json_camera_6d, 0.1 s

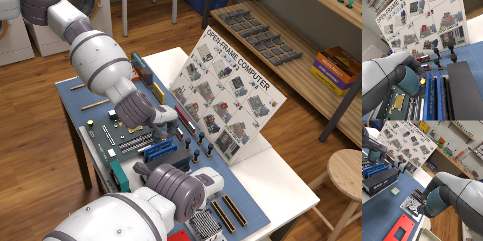R 40 207 816, -8 66 75, 73 -47 49, 10, tips 21 36 154, 24 79 155, 9 54 93. L -60 57 1111, -8 66 75, -56 59 -58, 22, tips 21 -36 153, 34 -79 155, 9 -79 154. Camera 926, 8 -66 -75
{"right": {"position": [0.040, 0.207, 0.816], "rotation": [-0.678, -0.583, 0.448, 0.731, -0.472, 0.492], "gripper": 0.010, "thumb": [0.021, 0.036, 0.154], "index": [0.024, 0.079, 0.155], "middle": [0.009, 0.054, 0.093]}, "left": {"position": [-0.060, 0.057, 1.111], "rotation": [0.822, 0.471, -0.320, -0.563, 0.591, -0.578], "gripper": 0.022, "thumb": [0.021, -0.036, 0.153], "index": [0.034, -0.079, 0.155], "middle": [0.009, -0.079, 0.154]}}

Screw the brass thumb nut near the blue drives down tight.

{"right": {"position": [0.040, 0.207, 0.816], "rotation": [-0.678, -0.583, 0.448, 0.731, -0.472, 0.492], "gripper": 0.009, "thumb": [0.021, 0.036, 0.154], "index": [0.023, 0.078, 0.155], "middle": [0.009, 0.054, 0.092]}, "left": {"position": [-0.060, 0.059, 1.112], "rotation": [0.822, 0.475, -0.315, -0.563, 0.589, -0.580], "gripper": 0.013, "thumb": [0.021, -0.041, 0.153], "index": [0.034, -0.074, 0.154], "middle": [0.009, -0.075, 0.154]}}
